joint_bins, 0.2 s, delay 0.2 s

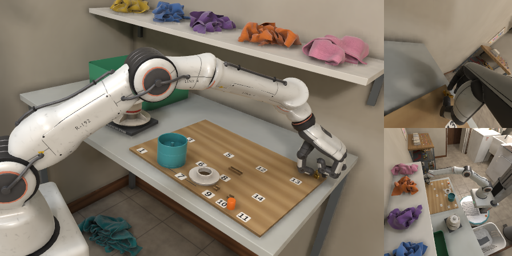R joints 11 51 56 -44 52 38, 865 -219 13, 2 -1 -100, 70 -72 2, 9, tips 24 45 155, 25 89 157, 9 61 105, -14 57 94, -31 55 85. Torso joints 373. Base. Camera 19 -666 572, 54 71 -44, 82 -57 8

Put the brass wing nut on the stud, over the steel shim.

128 128 128 128 128 128 3 128 130 128 129 126 128 128 128 128 128 128 128 128 128 128 128 128 128 128
